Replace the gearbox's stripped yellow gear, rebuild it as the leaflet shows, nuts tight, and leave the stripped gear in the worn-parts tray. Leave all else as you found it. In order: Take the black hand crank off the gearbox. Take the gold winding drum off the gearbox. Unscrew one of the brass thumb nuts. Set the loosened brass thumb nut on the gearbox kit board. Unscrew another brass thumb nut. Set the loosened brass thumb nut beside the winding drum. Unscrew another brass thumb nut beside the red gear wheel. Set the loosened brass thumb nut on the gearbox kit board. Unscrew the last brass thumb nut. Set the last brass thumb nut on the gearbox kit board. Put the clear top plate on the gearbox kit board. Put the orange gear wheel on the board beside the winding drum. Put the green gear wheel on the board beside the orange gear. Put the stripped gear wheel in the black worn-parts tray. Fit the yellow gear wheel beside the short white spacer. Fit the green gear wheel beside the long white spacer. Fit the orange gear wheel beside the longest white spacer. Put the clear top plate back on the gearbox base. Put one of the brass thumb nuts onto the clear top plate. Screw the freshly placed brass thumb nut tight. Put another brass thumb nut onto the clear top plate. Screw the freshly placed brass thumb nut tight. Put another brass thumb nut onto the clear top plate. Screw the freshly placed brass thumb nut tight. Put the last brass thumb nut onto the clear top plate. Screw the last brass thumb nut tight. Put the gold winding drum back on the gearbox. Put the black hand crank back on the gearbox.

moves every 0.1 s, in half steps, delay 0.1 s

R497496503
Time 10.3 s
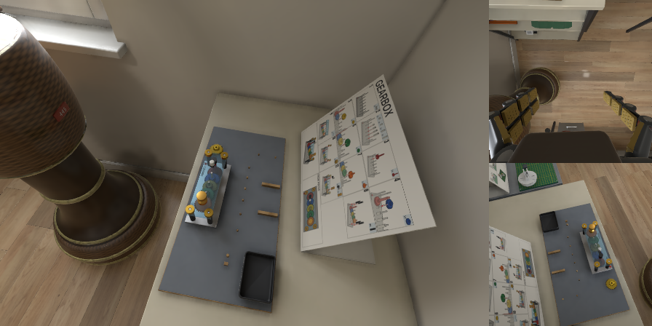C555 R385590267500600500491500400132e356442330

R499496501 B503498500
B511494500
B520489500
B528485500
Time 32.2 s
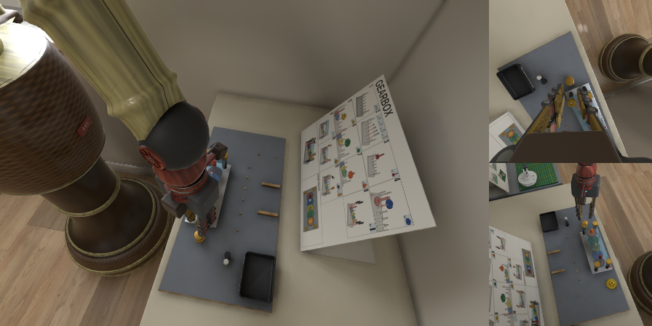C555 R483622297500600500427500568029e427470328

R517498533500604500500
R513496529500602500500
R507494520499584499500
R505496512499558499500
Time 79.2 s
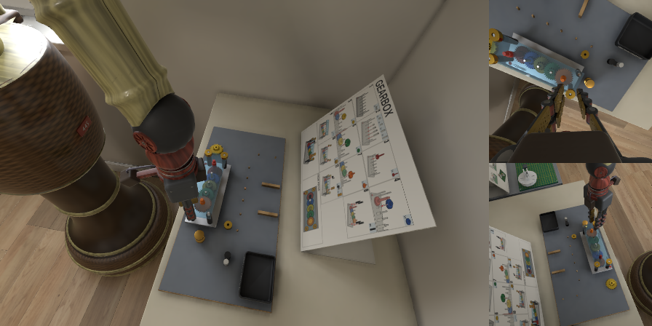C555 R476628306500600500521500402029e424470332

R499496501500390500500
R499496501501384499500
R499496501501382499500
R499496501500382500496
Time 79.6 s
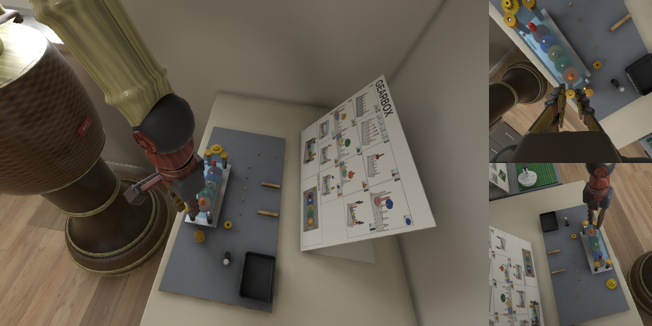C555 R476627306500600500585500447021e424470332

R499496501500382500500
R499496501501382499515
R499496501501384499508
R499496501499400499500
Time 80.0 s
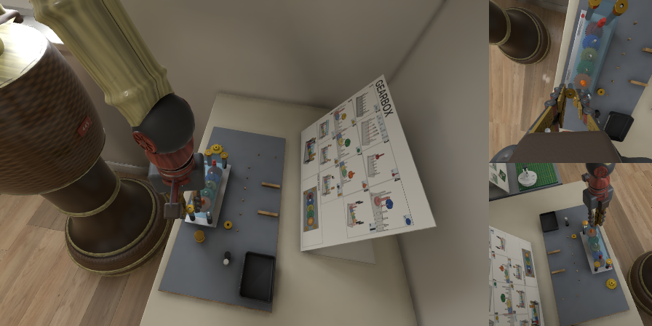C555 R476627306500600501595500532020e424470332

R499496501499480499500
R499496501500568500500
R496498501500610500500
R499498501499618501500
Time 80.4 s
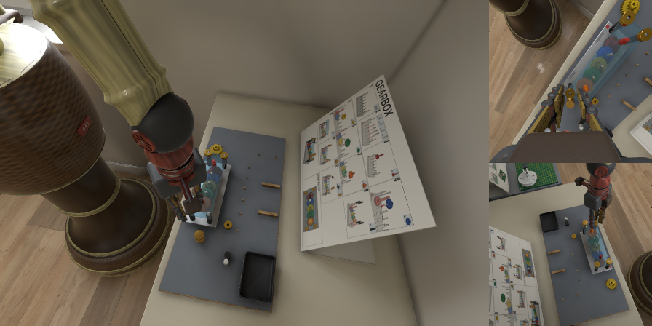C555 R476627306500600500596500527029e424470332

R497496503499618501500
R499496501499618499500
R499496501499618499500
R497496503500616500489
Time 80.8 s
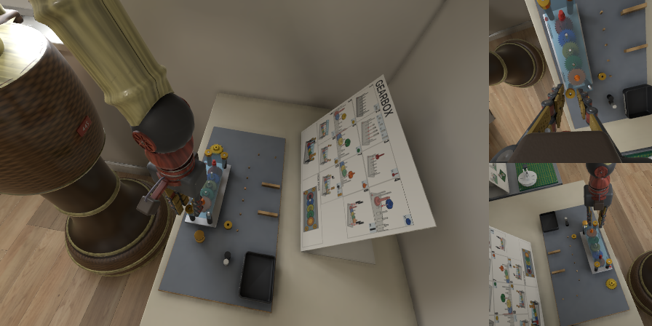C555 R476627306500600500582500442028e424470332

R497496503500616500500
R499498501499602501500
R499498501500520500500
R499496501500430500500
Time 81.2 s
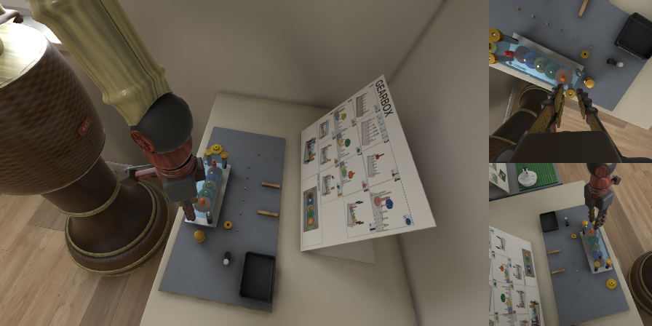C555 R476628306500600500521500402027e424470332

R497496503500390500500
R499496501500384500500
R499496501501382499500
R499496501501382499496
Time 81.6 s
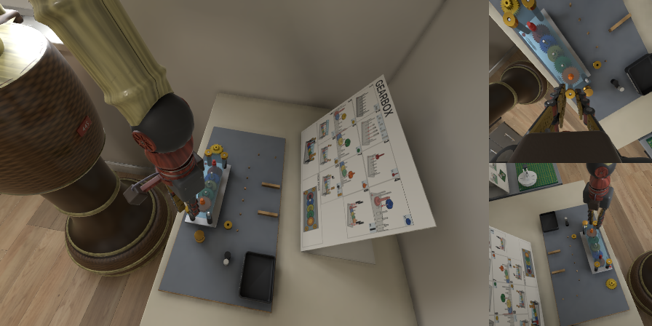C555 R476628306500600500585500447021e424470332

R499496501500382500500
R499496501500382500514
R499496501500382500508
R499496501500400500500
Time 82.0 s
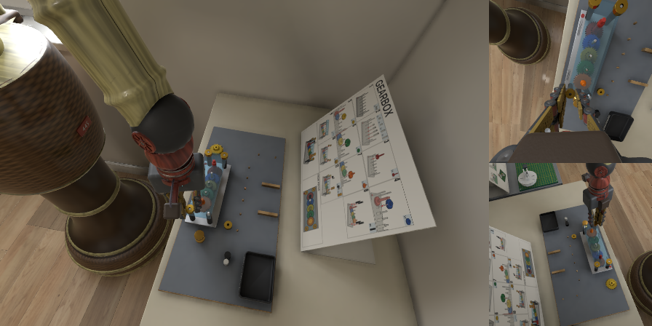C555 R476628306500600500595500532021e424470332

R499496501499482499500
R497496503499568499500
R497496503500610500500
R499496501500618500500
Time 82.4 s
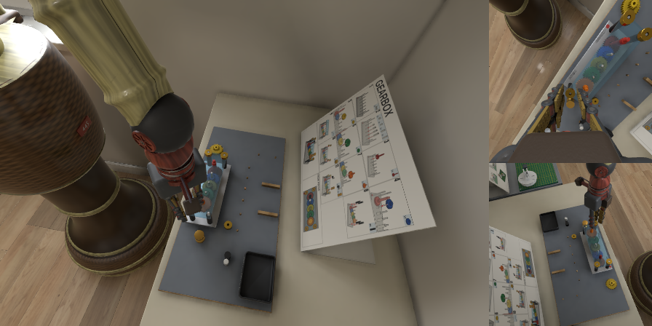C555 R476627306500600500596500528029e424470332

R499496501499618501500
R499496501499618501500
R499498501500618500500
R497498503499616499489
